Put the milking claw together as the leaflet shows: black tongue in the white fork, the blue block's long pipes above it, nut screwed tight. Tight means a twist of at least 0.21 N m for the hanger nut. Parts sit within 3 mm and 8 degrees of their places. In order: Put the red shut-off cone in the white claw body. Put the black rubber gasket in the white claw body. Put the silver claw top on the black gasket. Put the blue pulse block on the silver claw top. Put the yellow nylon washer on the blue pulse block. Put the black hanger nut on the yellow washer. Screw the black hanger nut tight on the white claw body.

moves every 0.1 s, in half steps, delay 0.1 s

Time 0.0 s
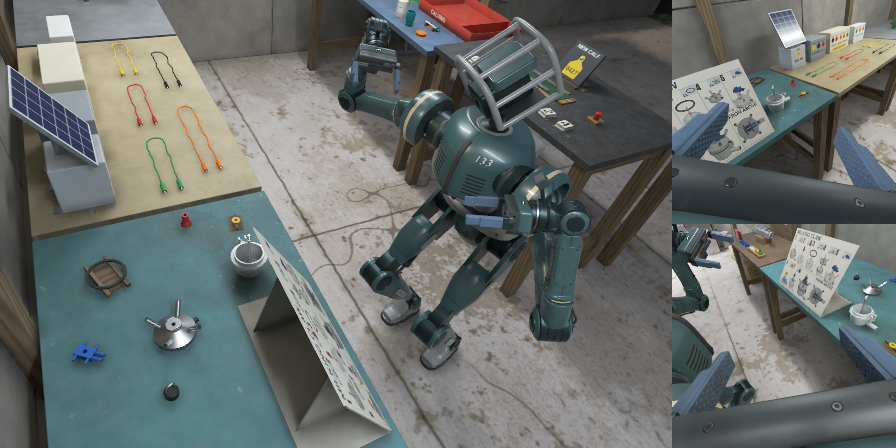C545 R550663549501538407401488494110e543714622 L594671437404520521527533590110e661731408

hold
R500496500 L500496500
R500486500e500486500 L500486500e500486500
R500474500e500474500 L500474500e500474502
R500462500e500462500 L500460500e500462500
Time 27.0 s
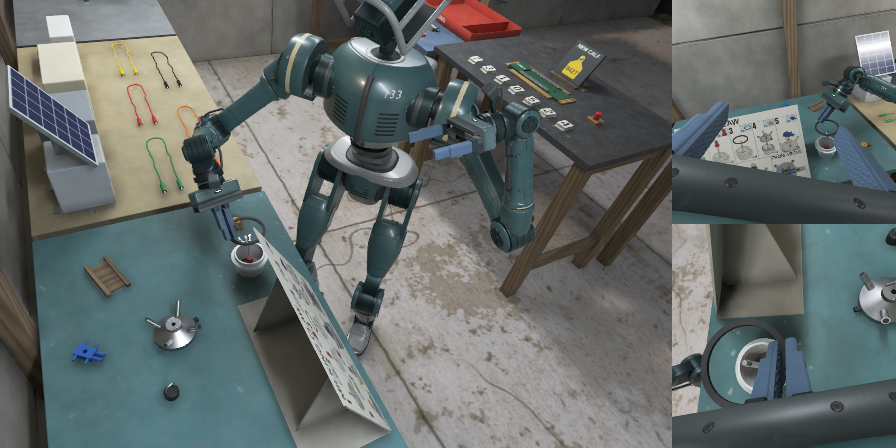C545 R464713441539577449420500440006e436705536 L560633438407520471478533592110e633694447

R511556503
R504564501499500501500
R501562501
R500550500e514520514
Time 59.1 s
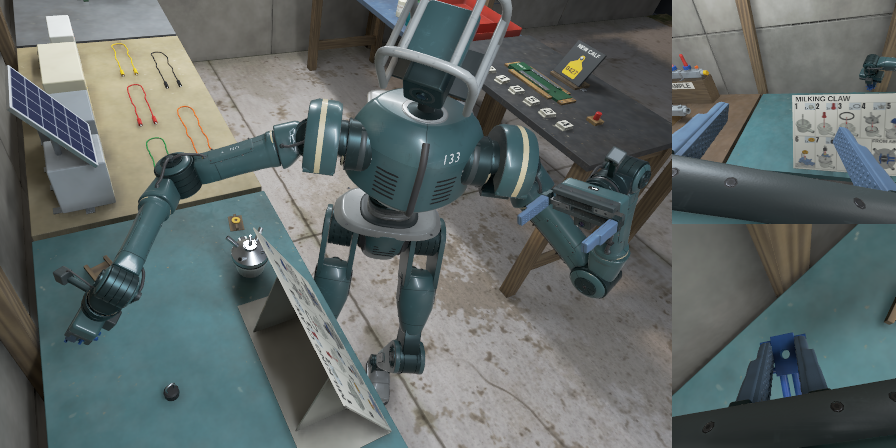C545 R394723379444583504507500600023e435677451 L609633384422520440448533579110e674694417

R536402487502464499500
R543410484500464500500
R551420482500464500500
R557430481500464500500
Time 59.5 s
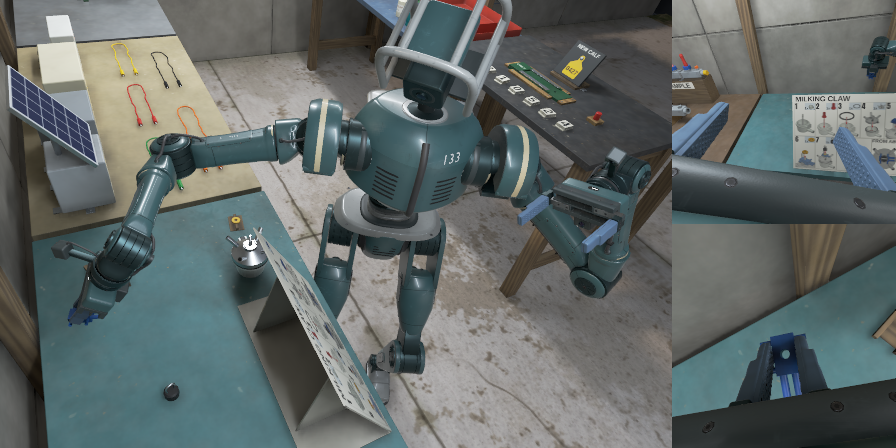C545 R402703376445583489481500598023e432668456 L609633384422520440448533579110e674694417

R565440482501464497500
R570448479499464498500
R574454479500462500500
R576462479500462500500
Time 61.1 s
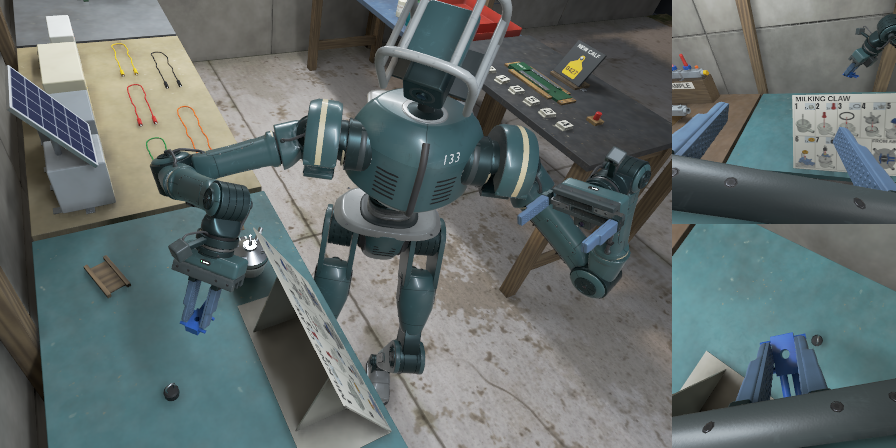C545 R463681361481583447406499533023e435670445 L609633384422520440448533579110e674694417

hold
hold
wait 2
B499500499
B496499494
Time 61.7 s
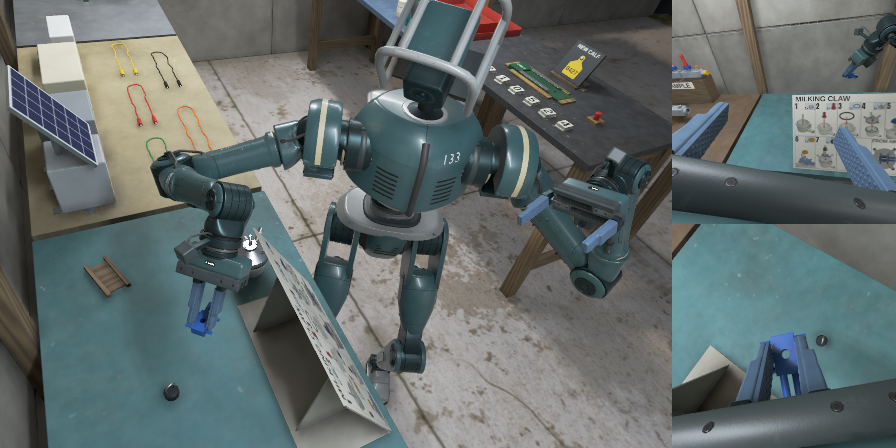C545 R464681360483583447404500530023e436671444 L609633384422520440448533579110e674694417

B491497483
B484495470
B476494458
B470492448
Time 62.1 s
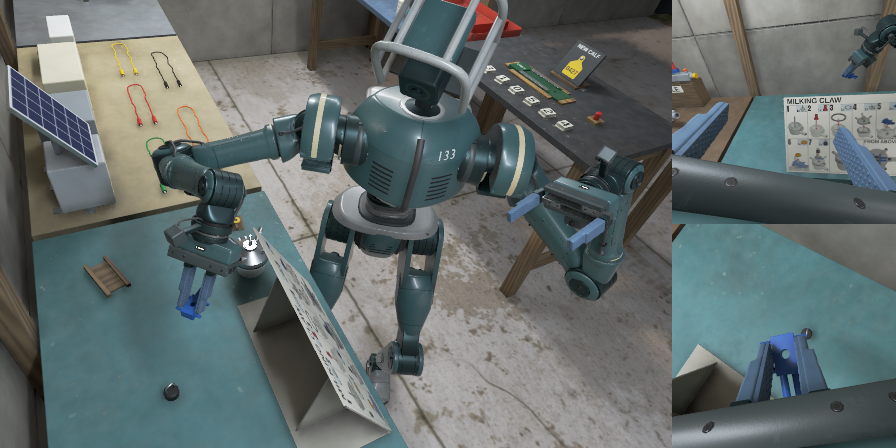C545 R456681371480583448407500535023e434671454 L602633386419520445453533582110e670694415

B465491439
B461490431
B457490425
B456490422
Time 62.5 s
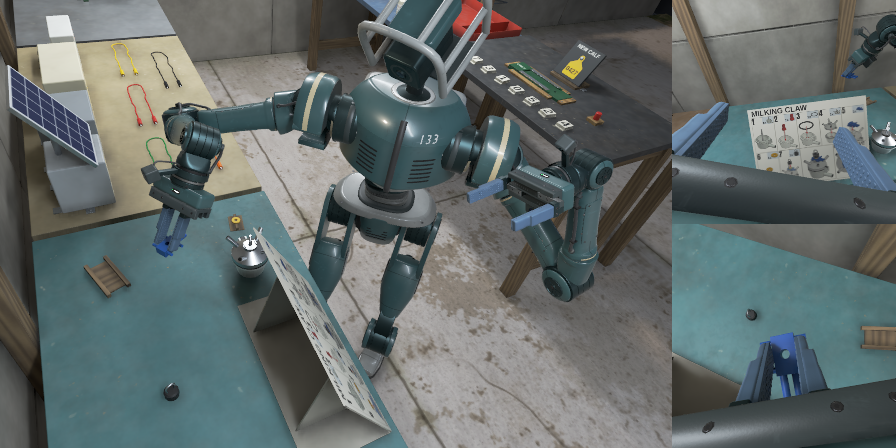C545 R436681409471583452415500552023e429671491 L582633396410520461469533589110e656694413

R501498501 B455490421
B456490422
B457490424
B460491429
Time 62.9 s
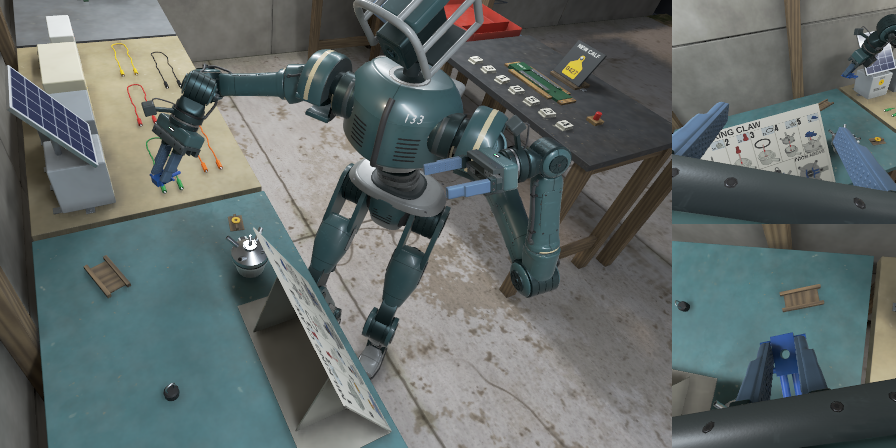C545 R422681460460583460429500570023e434671542 L561633414404520483490533594110e636694413

B464491436
B469492444
B474493454
B480495466
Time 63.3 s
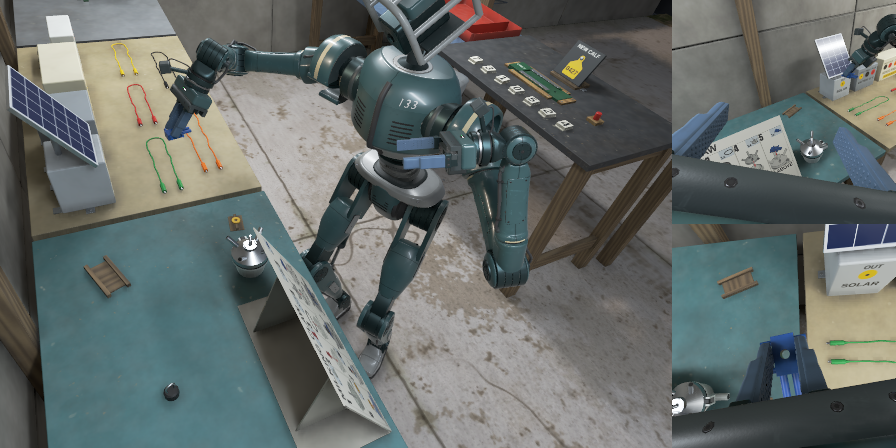C545 R419681502454583468443500582023e447671582 L548633431402520501508533594110e620694417

B488497478
B495499490
hold
hold
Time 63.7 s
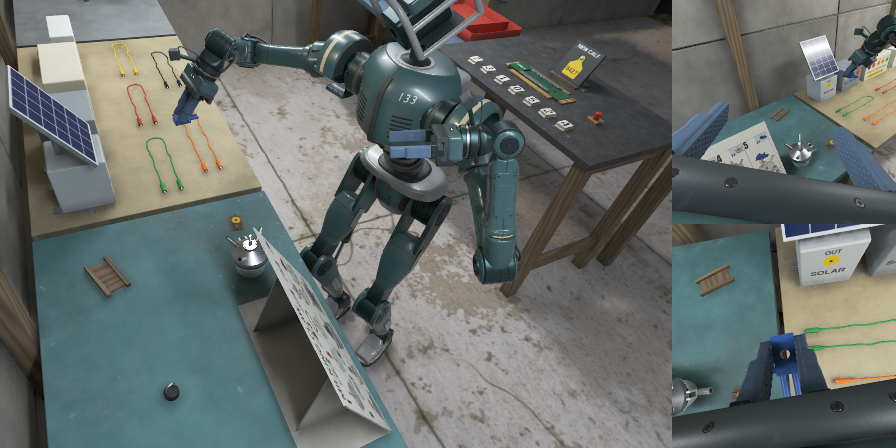C545 R420681514452583471448500585023e454671596 L544633437402520506513533594110e615694419

hold
hold
R503500497500490500500
R506500492500480500500
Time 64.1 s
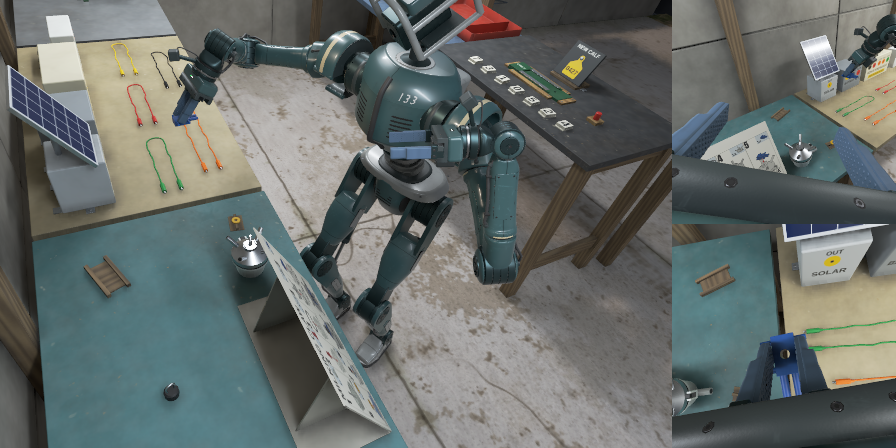C545 R420681514452583470447500585023e453671596 L544633437402520506513533594110e615694419

R511500485500472500500
R515502480500466500500
R523502473500464500500
R528502466500464500500
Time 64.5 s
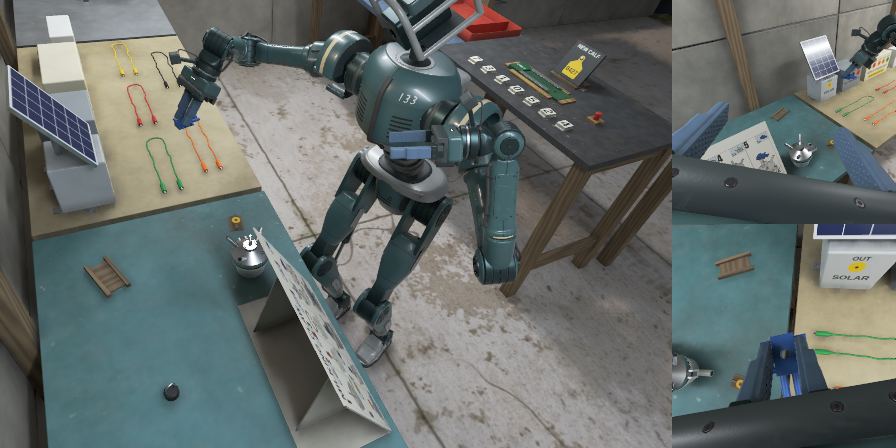C545 R423681510460583461430499571023e454670597 L544633437402520506513533594110e615694419

R532504459500462500500
R537506455500462500500
R542508448498462499500
R545510445499462497500
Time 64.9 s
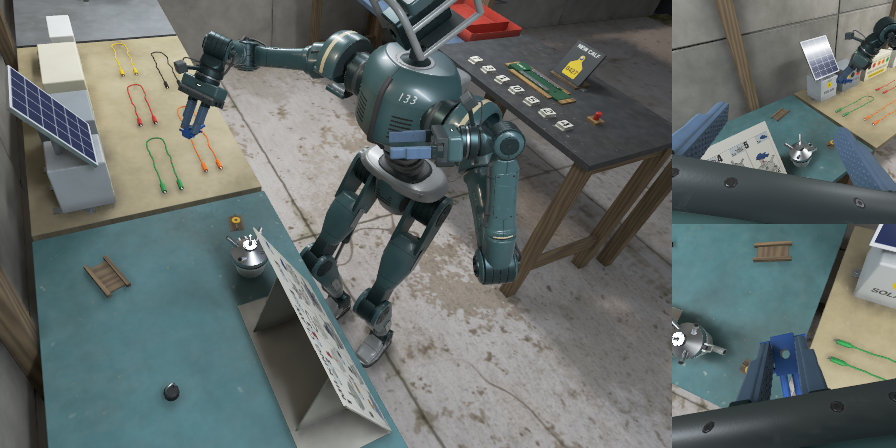C545 R430682502472583452413499550023e453672594 L544633437402520506513533594110e615694419

R548514442501462498500
R549516441500464500500
R553518438500464500500
R553522436500462500500
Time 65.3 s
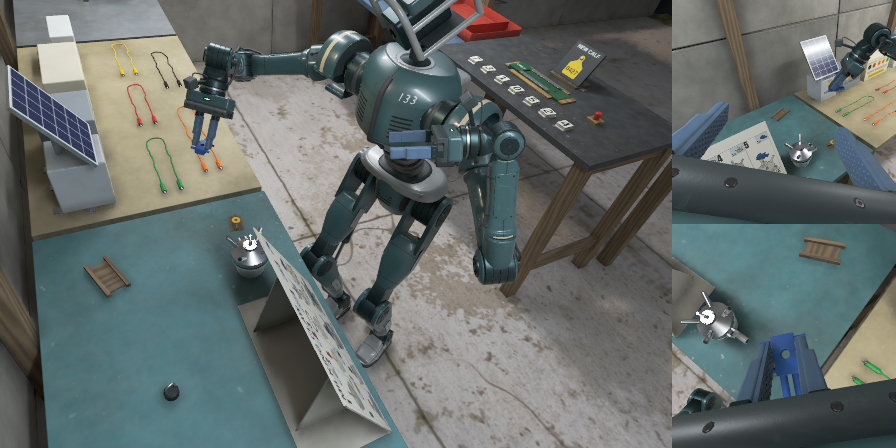C545 R440685489486583446403500524023e451677585 L544633437402520506513533594110e615694419

R553526436500462500500
R555530437498464499500
R555534437498464499500
R554538438500462500500
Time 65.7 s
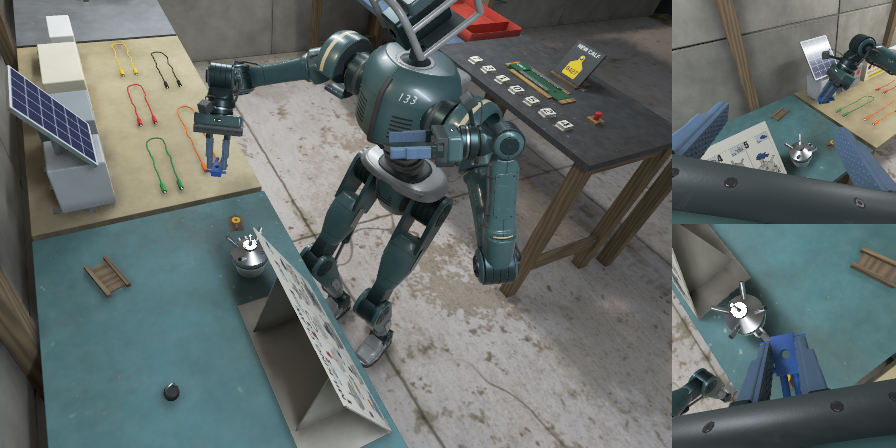C545 R452691475502583444400500497023e451682573 L544633437402520506513533594110e615694419

R551544441500462500500
R550550443500464500500
R548556449500464500500
R544556453500466500500
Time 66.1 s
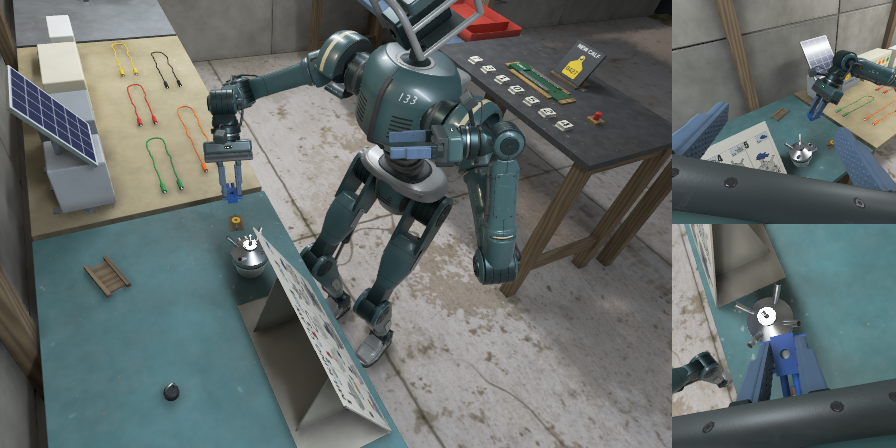C545 R462701463517583447405500470023e452686562 L544633437402520506513533594110e615694419

R534548462500472500500
R524536473500480500500
R512518488498490499500
R503506497
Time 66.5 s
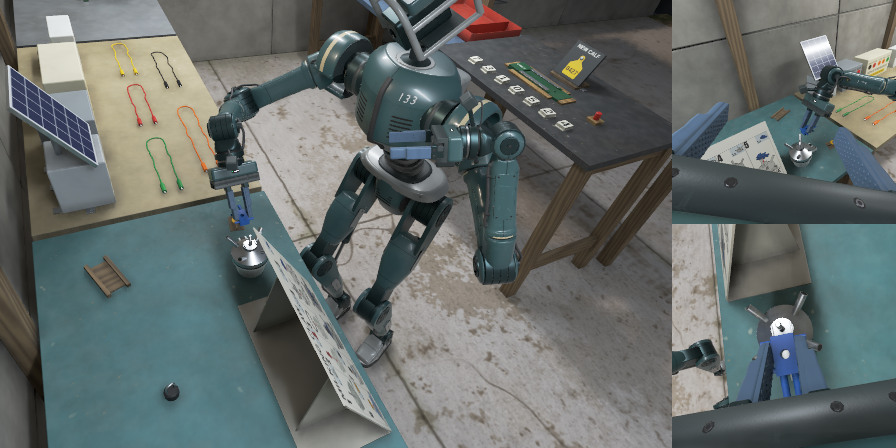C545 R469710456527583451412500453023e455690553 L544633437402520506513533594110e615694419

R499500502500500500500
hold
R502500496
R513504479
R525508463
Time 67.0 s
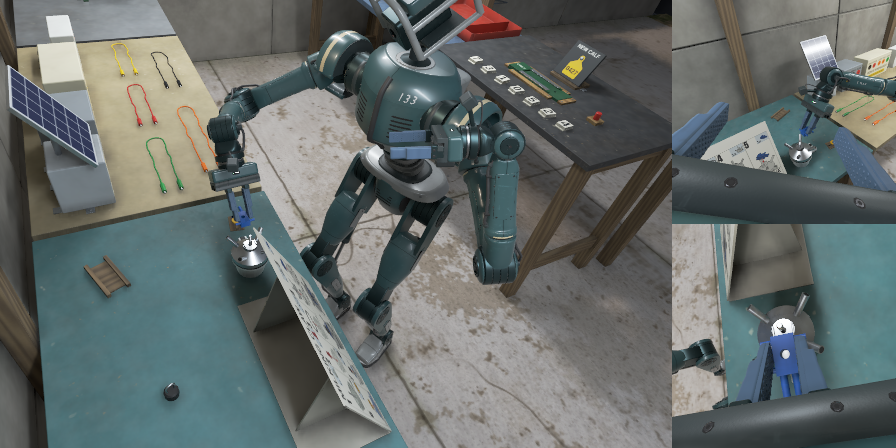C545 R469710456527583451412500452023e456691553 L544633437402520506513533594110e615694419

R527514462
R521516470
R511512485
hold
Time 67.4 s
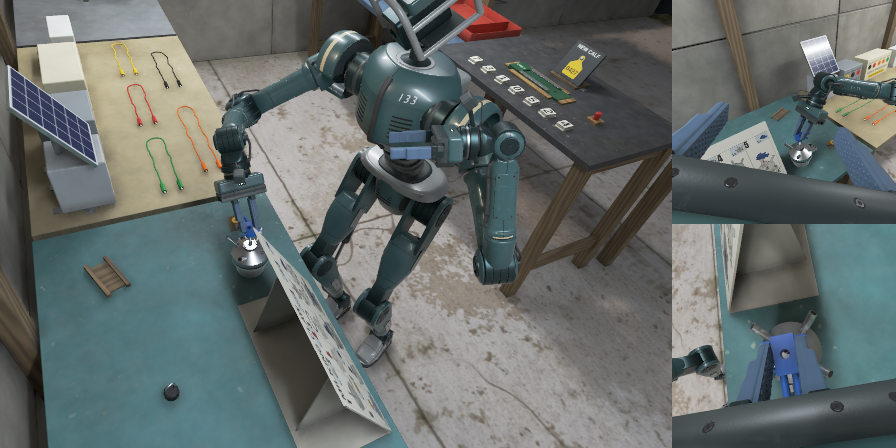C545 R474713448527583451412500452023e458692546 L544633437402520506513533594110e615694419

R500500500
hold
R500500500
R500504500
R500510500
R500512500
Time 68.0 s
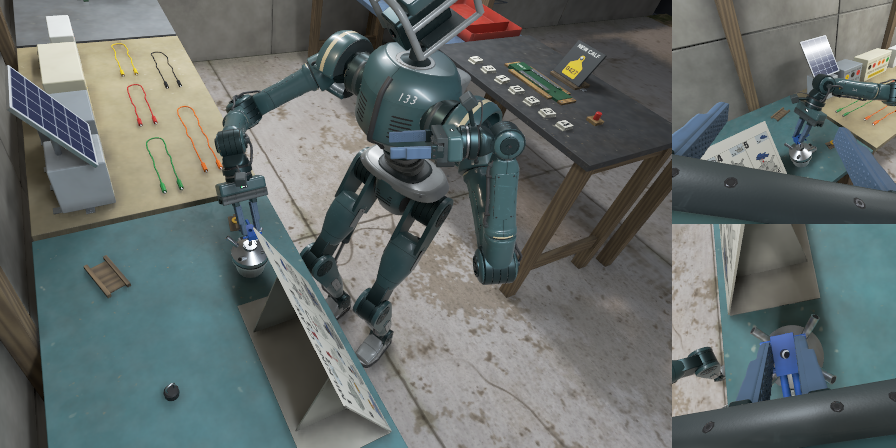C545 R475714448527583451412500452023e458692546 L544633437402520506513533594110e615694419

R500512500
R500512500
R500512500
R499512502
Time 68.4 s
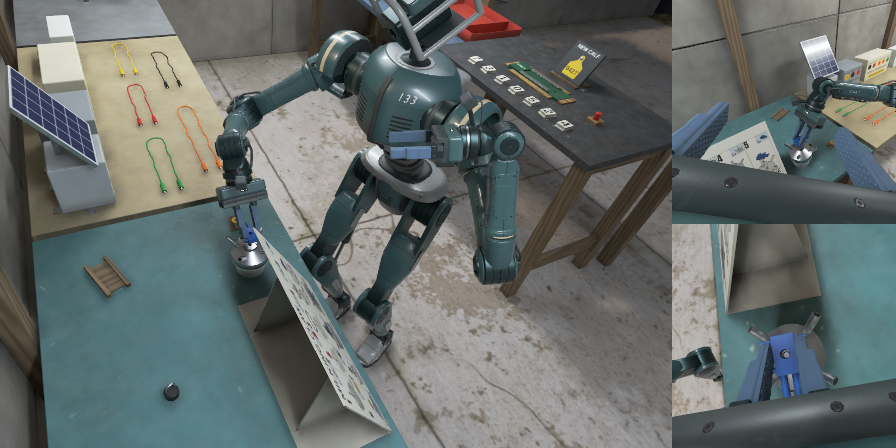C545 R475716448527583451412500452023e459693546 L544633437402520506513533594110e615694419

R499512502
R500512500
R500512500
R500512500
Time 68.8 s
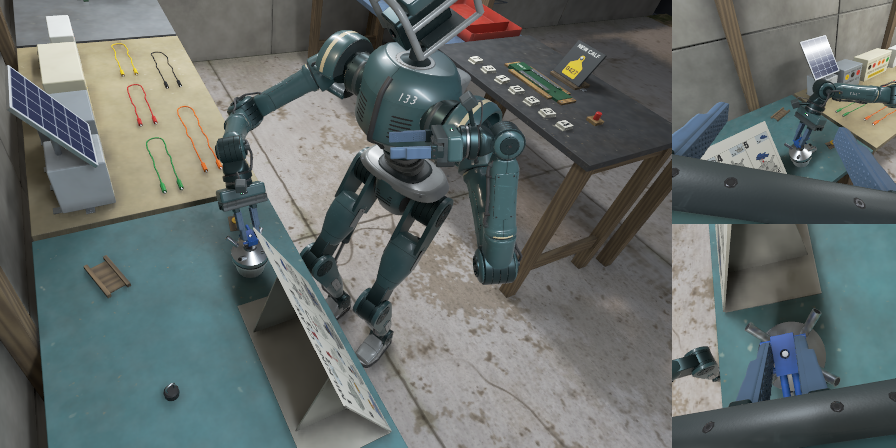C545 R474719448527583451412500453023e459694547 L544633437402520506513533594110e615694419

R500512500
R500512500
R500512500
R500512500
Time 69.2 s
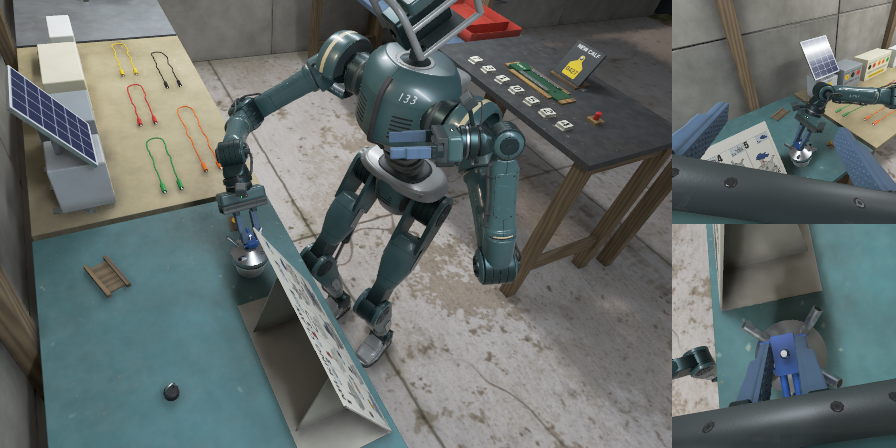C545 R475721448527583451412500453023e459695547 L544633437402520506513533594110e615694419

R500516500
hold
R498502499500500500500
R500502500
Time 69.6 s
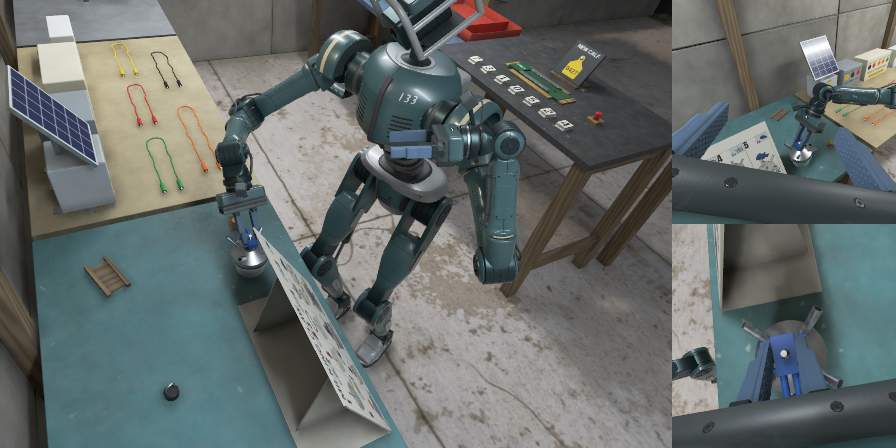C545 R474721448527582450412500453023e459695548 L545633437402520506513533594110e615694419

hold
hold
hold
R501498498
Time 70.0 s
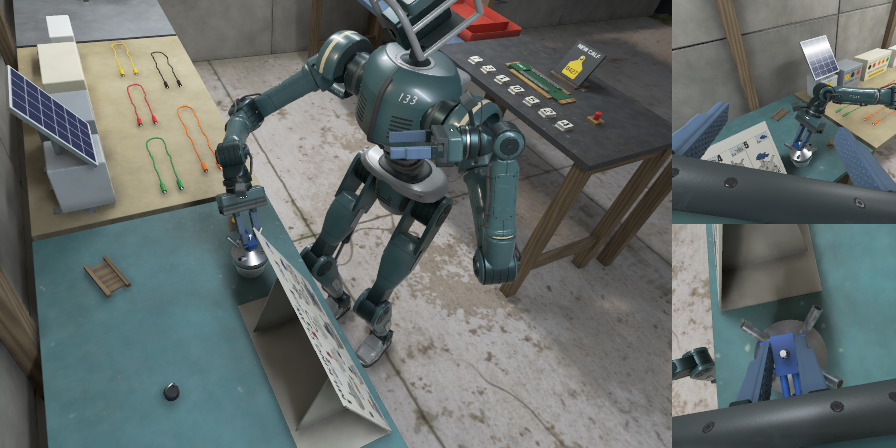C545 R474722448527582450412500453023e459696548 L544633437402520506513533594110e615694419

R501498498502500501500
R500498500
R500498500502500501500
R500504500
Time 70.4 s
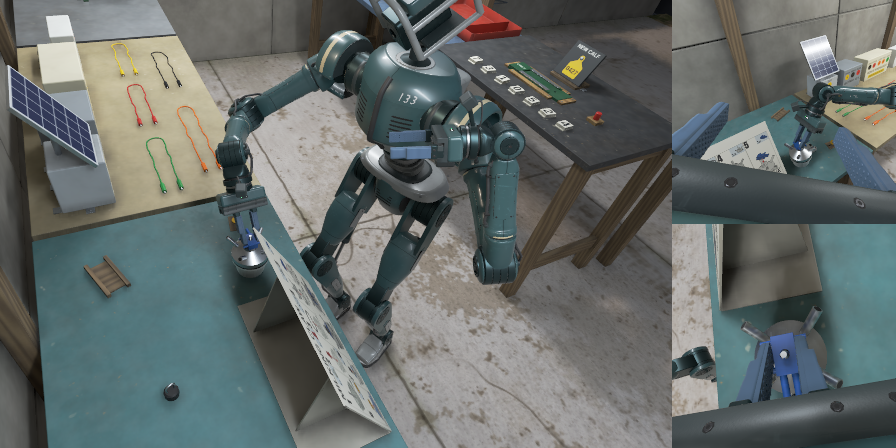C545 R475721448527583451412500453023e459695547 L544633437402520506513533594110e615694419

R500508500
R500512500
hold
R499506502
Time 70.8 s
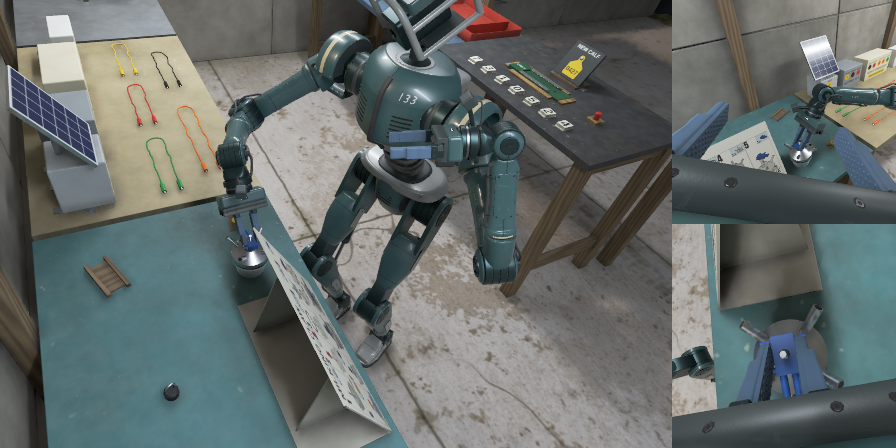C545 R475723448527583451412500453023e460695547 L544633437402520506513533594110e615694419

hold
hold
R500504500502500501500
R500502500502500501514
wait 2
